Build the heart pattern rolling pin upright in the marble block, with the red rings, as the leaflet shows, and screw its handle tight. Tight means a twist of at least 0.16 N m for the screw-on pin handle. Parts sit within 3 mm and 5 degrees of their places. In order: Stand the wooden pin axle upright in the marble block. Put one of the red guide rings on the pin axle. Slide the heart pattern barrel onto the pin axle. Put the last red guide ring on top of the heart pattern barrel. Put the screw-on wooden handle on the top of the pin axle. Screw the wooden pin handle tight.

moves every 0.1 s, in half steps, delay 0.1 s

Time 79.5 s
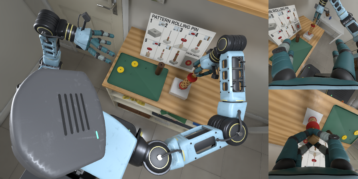C571 R590651324498600500400498502000t520495629i519505630m481504629r481496629e586619251 L479616332589545493511465407112t519566631i519434631m481434631r481566631e397660330

R497508498i503478486m503483490r503518489
Ri503478486m504483490r503518489
Ri503478486m504483490r504518489
Ri503478486m504483490r504518489
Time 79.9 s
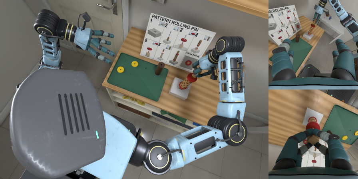C571 R589653324498600500400498502000t519495629i519505630m481504629r481496629e586620251 L479616332589545493511465407112t519566631i519434631m481434631r481566631e397660330

Ri504478486m504483490r504518489
Ri504478486m504483490r504518489
R498500499500512500500t497518489i503469477m503473481r503528480
R498500499500530500500t497520488i503467475m503471479r503530478
R498500499500562500500i503467474m503471478r503530478
R498500499500594500500i503467474m503471478r503530478
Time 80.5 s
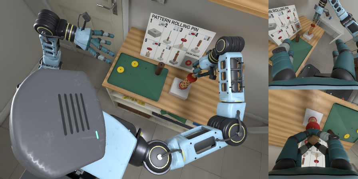C571 R589653325498600500402498518000t520495629i519505630m481504629r481496629e586620251 L479616332589545493511465407112t519566631i519434631m481434631r481566631e397660330

R497500498499616502500i503467474m503471478r503530478
R497500498497626500500i503467474m503471479r503530478
R498500499497630500500i503467474m503471479r503530478
R498500499497632500500t496520488i503467474m503471479r503530478e499500502
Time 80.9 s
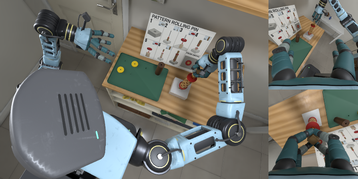C571 R589653325499600500436499577000t520495629i519505630m481504629r481496629e586621251 L479616332589545493511465407112t519566631i519434631m481434631r481566631e397660330

R498500499499632502500i503467474m503471479r503530478
R498500496499632502500i503467474m503471479r503530478
R498500496499632502500i503467474m503471479r503530478
R497500498499632502500i503467474m504471479r503530478
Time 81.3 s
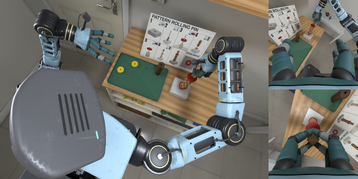C571 R590653324499600500509500600000t519495629i519505630m481504629r481496629e586621251 L479616332589545493511465407112t519566631i519434631m481434631r481566631e397660330

R498500499499632502500i503467474m504471479r504530478
R498500499498632503500i503467474m504471479r504530478e499500502
R498500499498632503500i503467474m504471479r504530478
R497500498499632502500i503467474m504471479r504530478
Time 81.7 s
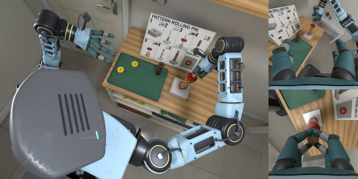C571 R590653324499600500576501565000t519495629i519505630m481504629r481496629e586621252 L479616332589545493511465407112t519566631i519434631m481434631r481566631e397660330

R497500498499632502500i503467473m504471478r504530478
R497500498499632502500i503467473m504471478r504530478
R498500499499632502500i504467473m504471478r504530478
R498500499499632502500i504467474m504471479r504530478e501492498
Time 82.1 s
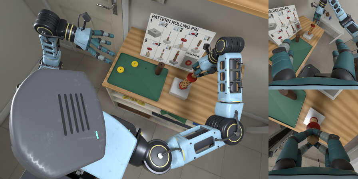C571 R590653324498600500600501493000t519495629i519505630m481504629r481496629e586622252 L479616332589545493511465407112t519566631i519434631m481434631r481566631e397660330

R497500500499632502500i504467474m504471479r504530478
R498500499499632502500i504467474m504471479r504530478e502484497
R497500498497632500500i504467474m504471479r504530478
R498500499497632500500i504467474m504471479r504530478
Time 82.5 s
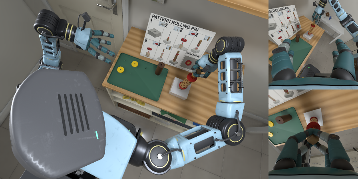C571 R589653324498600500566501425000t519495629i519505630m481504629r481496629e586620251 L479616332589545493511465407112t519566631i519434631m481434631r481566631e397660330

R497500498499606502500i504467474m504471479r504530478
R498500499500564500500i504467474m504471479r504530478
Ri504467474m504471479r504530478
Ri504467473m504471478r504530478
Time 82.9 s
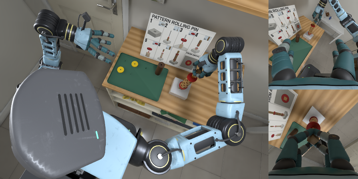C571 R590653324499600500525500403000t519495629i519505630m481504629r481496629e586621251 L479616332589545493511465407112t519566631i519434631m481434631r481566631e397660330

Ri504467473m504471479r504530478
Ri504467473m504471479r504530478
Rt498514492i502475483m502478486r502522486
Rt499504498i501492496m501493497r501507497
R497500498499498502500t500499500i500501500m500501500r500499500
R497500498500494500500t500497500i500503500m500503500r500497500
R498500499500488500500t499495500i500505500m500506500r500495500
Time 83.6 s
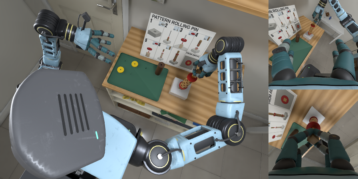C571 R589653324499600500525500403000t520494630i519506630m481505630r481494630e586621251 L479616332589545493511465407112t519566631i519434631m481434631r481566631e397660330

R498500499502468501500t499491500i500509500m500510500r500491500
R498498499502444501500t499490501i500510501m500511501r500490501
R498498496503412500500t499495501i500507501m500507501r500493501
R498498496503386500500i500502501m500502501r500497501
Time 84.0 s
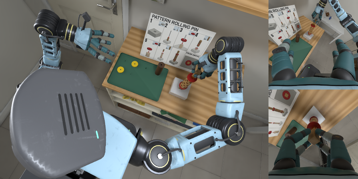C571 R589653325498600500540501408013t519485630i519515630m481514630r481486630e586621251 L479616332589545493511465407112t519566631i519434631m481434631r481566631e397660330

R500498497503372500500
R498498499501364498500e499492504
R498500499501362498500
R498498499503362500500
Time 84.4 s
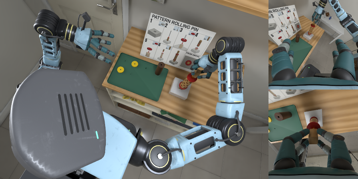C571 R589653324498600500590502456017t518483631i519517631m481516631r481483631e586621251 L479616332589545493511465407112t519566631i519434631m481434631r481566631e397660330

R497500498503362500500
R497498498503362500500
R497500498503362500500
R498498499503362500500e500494500
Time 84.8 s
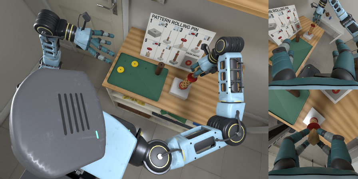C571 R589653324498600500589501545017t518484631i519517631m481516631r481483631e586620251 L479616332589545493511465407112t519566631i519434631m481434631r481566631e397660330

R498500499503362500500
R500498497503362500500
R497498498503362500500
R497498498501362498500
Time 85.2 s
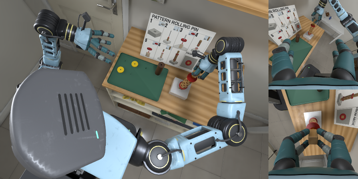C571 R590653324498600500529500596017t518484631i519517631m481516631r481483631e587620251 L479616332589545493511465407112t519566631i519434631m481434631r481566631e397660330

R498498499501362498500
R498498499501362498500e499494504
R498498499503364500500
R497498498503364500500
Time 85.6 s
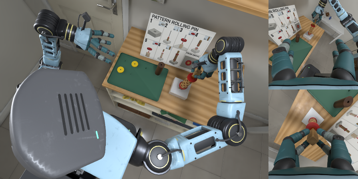C571 R589653325498600500450499587017t518484631i519517631m481516631r481483631e586619251 L479616332589545493511465407112t519566631i519434631m481434631r481566631e397660330

R497500498503362500500
R498500499503362500500
R498500499503362500500e500492503
R498498499501372498500
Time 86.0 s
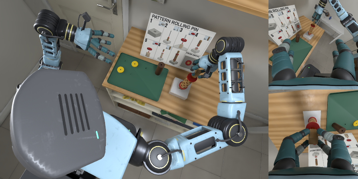C571 R589653325498600500403498524017t518484631i519517631m481516631r481483631e587619251 L479616332589545493511465407112t519566631i519434631m481434631r481566631e397660330

R498498496501412498500
R497498498501454498500
hold
hold
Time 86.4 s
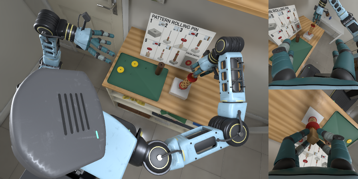C571 R589653324498600500403498476017t518484631i519517631m481516631r481483631e587618251 L479616332589545493511465407112t519566631i519434631m481434631r481566631e397660330

hold
Ri500498500m500499500r500501500
Rt500504501i500494500m500495500r500505500
Rr500505500
Rt500505500i500494500m500495500r500505500
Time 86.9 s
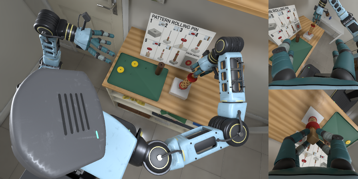C571 R589653325498600500403498475010t518486631i519513631m481513631r481486631e587618251 L479616332589545493511465407112t519566631i519434631m481434631r481566631e397660330

Rt500506500i500494500m500495500r500505500
Rt500506500i500494500m500495500r500505500
Rt500505500i500495500m500495500r500505500
R500498497500528500500t500501500i500499500m500497500r500505500
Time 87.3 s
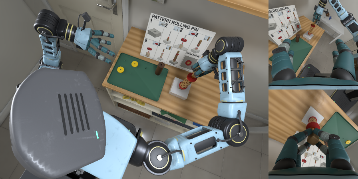C571 R589653325498600500403498475000t518492632i519507632m481509631r481491631e587618251 L479616332589545493511465407112t519566631i519434631m481434631r481566631e397660330

R500498497500570500500t500507497i500490495m500491496r500509496
R498498499499606502500t500516491i500476486m500477486r500522487
R498498499499626502500t500524485i500466475m500466475r500532477
R497498498497632500500t500524484i500466474m500465473r500532475
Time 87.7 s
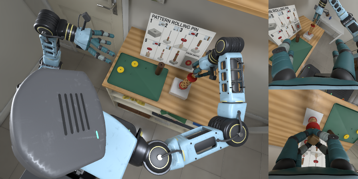C571 R590653325498600500403498525000t519494630i519504630m481506630r481495630e587619251 L479616332589545493511465407112t519566631i519434631m481434631r481566631e397660330

R497496498497634500500t499523485m500466474
R497496498497634500500r500531477e499496504
R497496498497632500500t499522487
R497496498497632500500
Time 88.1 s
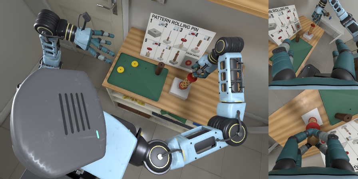C571 R590653325498600500449499586000t520495630i519504630m481506630r481495630e587619251 L479616332589545493511465407112t519566631i519434631m481434631r481566631e397660330

R497496498499634502500
R497496498499634502500
R497496498499634502500
R497496498497634500500e499496504
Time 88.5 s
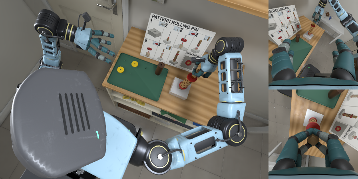C571 R590653325498600500516500599000t520496630i519504630m481506630r481495630e587620251 L479616332589545493511465407112t519566631i519434631m481434631r481566631e397660330

R497496498497634500500
R497496498499634502500
R497496498499634502500
R497496498499634502500
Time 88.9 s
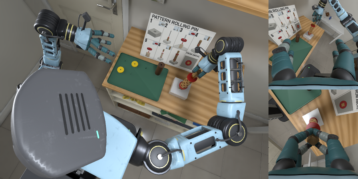C571 R590653325499600500581501559000t520495630i519504630m481506630r481495630e586620251 L479616332589545493511465407112t519566631i519434631m481434631r481566631e397660330

R497496498499632502500
R497496498497632500500t497521487m501466475r501531477
R497498498497634500500e499500502
R497498498497634500500
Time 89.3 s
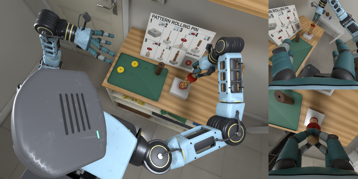C571 R590653325498600500597502475000t520496630i519503630m481506630r481495630e586621251 L479616332589545493511465407112t519566631i519434631m481434631r481566631e397660330

R497498498498634499500i501468475m501467475r501531477
R497498498497634500500
R497498498499634502500i501468475m501467475r501531477
R497496498499606502500i501468475m501467475r501531477e499498504
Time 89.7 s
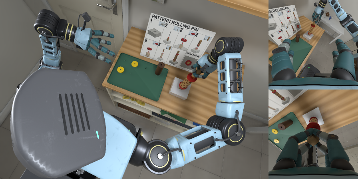C571 R590654325498600500550501414000t520496630i519503630m481506630r481495630e586622251 L479616332589545493511465407112t519566631i519434631m481434631r481566631e397660330

R497496498500564500500i501468475m501466475r501531477
Ri501468475m501466475r501531477
Ri501468475m501466475r501531477
Ri501468475m501466475r501531477
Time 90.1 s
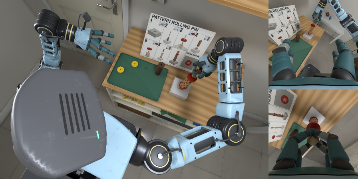C571 R590654324499600500524501403000t520496630i519503630m481506630r481495630e586621251 L479616332589545493511465407112t519566631i519434631m481434631r481566631e397660330

Ri502468475m502466475r502531477
Ri502468474m502466474r502531476
Ri502468474m502466474r502531476
R497494498i502468474m502466474r502531476
R495494496i502468475m502466474r502531476
Ri502468475m502466474r502531476
Ri502468475m502466474r502531476
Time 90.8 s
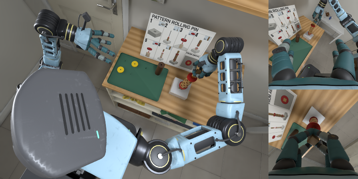C571 R589653324499600500524500403000t520496630i519503630m481506630r481495630e586621251 L479616332589545493511465407112t519566631i519434631m481434631r481566631e397660330

Ri502468475m502466474r502531476
Rt497520487i502468475m502466474r502531476
Ri502468475m502466474r502531476
Rt498515492i502476484m502475484r502524485
Rt499504498i501492496m501492496r501507496
R497496498499498502500t500499500i500501500m500501500r500499500
R497496498499496502500t500497500i500503500m500503500r500497500
R498496499500488500500t500495500i500506500m500505500r500495500
R498496499500470500500t499490501i500511500m500509500r500491500
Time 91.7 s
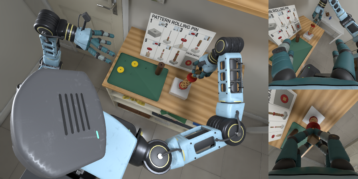C571 R589653324498600500527500404000t520492630i519508631m481510631r481491631e586621251 L479616332589545493511465407112t519566631i519434631m481434631r481566631e397660330

R498498499503444500500t499491501i500512500m500509500r500490500
R497500498503412500500i500507500m500505500r500495500
R498500499503386500500t499499500i500502500m500501500
R498498499503370500500
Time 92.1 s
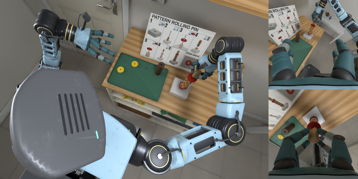C571 R589653324498600500559501419018t519483631i519517631m481517631r481483631e586621251 L479616332589545493511465407112t519566631i519434631m481434631r481566631e397660330

R498498499503362500500e500494500
R497498498503360500500
R498498496501360498500
R498498496501362498500
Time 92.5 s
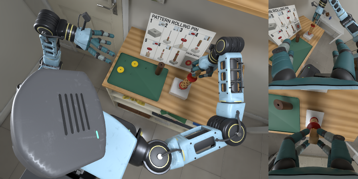C571 R589653324498600500600502496017t518484631i519517631m481517631r481483631e586620251 L479616332589545493511465407112t519566631i519434631m481434631r481566631e397660330

R498498499503362500500
R498498499503362500500e500494500
R498500499503360500500
R497498498503360500500
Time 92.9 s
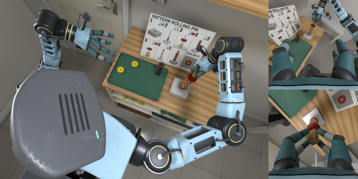C571 R589653324498600500571501570017t518484631i519517631m481517631r481483631e587620251 L479616332589545493511465407112t519566631i519434631m481434631r481566631e397660330

R497500498503360500500
R497498498503362500500
R498498499501362498500
R498498499501362498500e499494504
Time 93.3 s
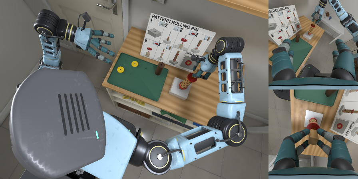C571 R589653324498600500497500600017t518484631i519517631m481517631r481483631e587620251 L479616332589545493511465407112t519566631i519434631m481434631r481566631e397660330

R498498499501360498500
R500498497503360500500
R498500496503360500500
R497500498503362500500
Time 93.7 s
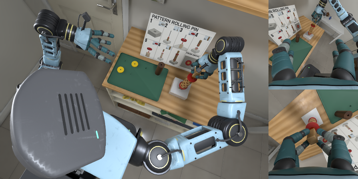C571 R589653324498600500425499566017t518484631i519517631m481517631r481483631e587619251 L479616332589545493511465407112t519566631i519434631m481434631r481566631e397660330

R497500498503362500500e500494503
R498498499503362500500
R498498499503372500500
R498498499501410498500
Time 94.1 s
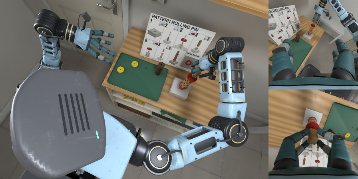C571 R589653324498600500400498501017t518484631i519517631m481517631r481483631e587619251 L479616332589545493511465407112t519566631i519434631m481434631r481566631e397660330

hold
R497498498501484498500
hold
hold
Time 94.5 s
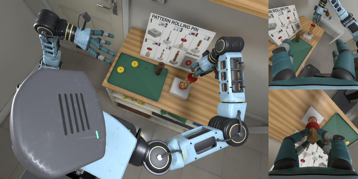C571 R589653324498600500404498472017t518484631i519517631m481517631r481483631e587619251 L479616332589545493511465407112t519566631i519434631m481434631r481566631e397660330

Rt500501500
Rt500505500i500496500m500496500r500504500
hold
Rt500505500i500496500m500496500
Rt500505500i500496500m500496500r500504500
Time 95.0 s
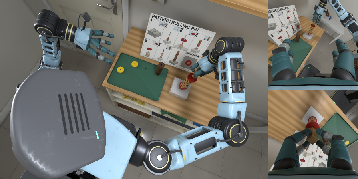C571 R589653324498600500404498472011t518487631i519514631m481514631r481486631e587619250 L479616332589545493511465407112t519566631i519434631m481434631r481566631e397660330

Rt500505500i500496500m500496500r500504500
Rt500505500i500496500m500496500
Rt500504500i500496500m500496500r500504500
Rt500499499i500496500m500501500r500504500
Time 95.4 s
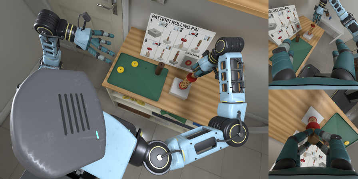C571 R589653324498600500404498472000t518493631i519509631m481510631r481490631e587619250 L479616332589545493511465407112t519566631i519434631m481434631r481566631e397660330

R498498499500528500500t500499499i500496500r500504500
R498500499499570502500t500503499i500499499m500498499r500501499
R498500499497608500500t500513495i500485493m500482492r500514493
R498500499497626500500t500522488i500474482m500468481r500526483
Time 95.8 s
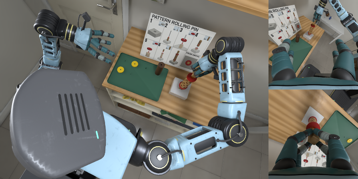C571 R589653324498600500400498495000t518493631i519507631m481511631r481493630e587619251 L479616332589545493511465407112t519566631i519434631m481434631r481566631e397660330

R498498499497632500500t500525484i500467475m500464474r500532476e500496500
R497498498497634500500m500466475r500531477
R498496496497634500500t499522486m500467476
R498496496497634500500t498521487
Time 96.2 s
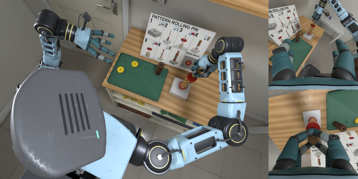C571 R589653325498600500425499566000t520498629i519505630m481506630r481495629e587619251 L479616332589545493511465407112t519566631i519434631m481434631r481566631e397660330

R497496498499634502500t498521486
R497498498499636502500
R497498498499636502500
R497498498497634500500e499496504
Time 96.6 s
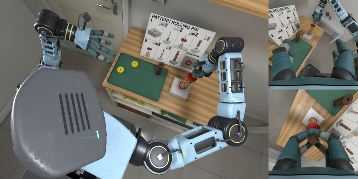C571 R590653324498600500494500600000t521498629i519505630m481506630r481495629e587620251 L479616332589545493511465407112t519566631i519434631m481434631r481566631e397660330

R497498498497634500500
R497496498497634500500
R497496498499634502500
R497496498499634502500
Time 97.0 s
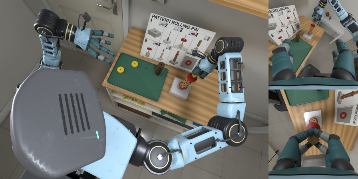C571 R589653324499600500559501581000t521498629i519506630m481506630r481495629e587620251 L479616332589545493511465407112t519566631i519434631m481434631r481566631e397660330

R497498498499634502500
R497496498499634502500
R497498498499636502500e500498500
R497498498497636500500
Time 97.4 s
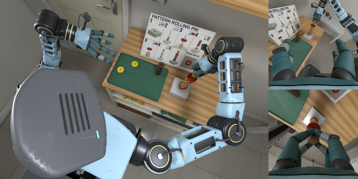C571 R589653324498600500600502505000t521498629i519506630m481506630r481495629e586621251 L479616332589545493511465407112t519566631i519434631m481434631r481566631e397660330

R497496498497634500500
R497496498497634500500
R497498498497634500500
R497498498497634500500
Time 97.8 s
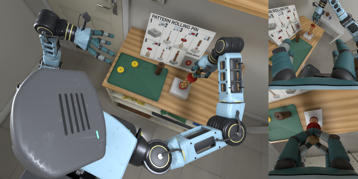C571 R589653324498600500580501440000t521498629i519506630m481506630r481495629e586621251 L479616332589545493511465407112t519566631i519434631m481434631r481566631e397660330

R497496498500608500500
R497496498500564500500
hold
Rt497518489i500470480m500471480r500528481
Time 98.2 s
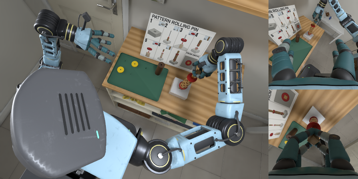C571 R590653324499600500526501403000t521498629i519506630m481506630r481495629e586622251 L479616332589545493511465407112t519566631i519434631m481434631r481566631e397660330

R497496498500502500500t498513493i500477486m500477486r500522487
Rr500522486
Ri500476485
Ri500477486m500477486r500522487
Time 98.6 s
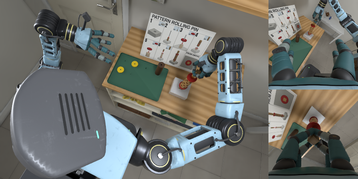C571 R589653324499600500525500403000t521498629i519506630m481506630r481494630e586622251 L479616332589545493511465407112t519566631i519434631m481434631r481566631e397660330

Rt499506496i500485491m500485491r500514492
R497498498500498500500t499494500i500500498m500500498r500499498
R497498498500496500500t499487502i500510501m500510501r500490501
R497496498500488500500t499486502i500512502m500511501r500489501e500492500
R498496499500468500500t498489502i500512502m500510502r500490502
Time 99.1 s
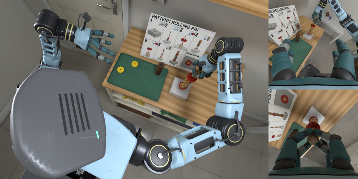C571 R589653324499600500527500404010t520487631i519513630m481513630r481487630e586622251 L479616332589545493511465407112t519566631i519434631m481434631r481566631e397660330

R498498499502444501500t498496501i500505501m500504501r500496501
R498500499502412501500t499500500i500501500
R498500499503386500500
R498498499503368500500
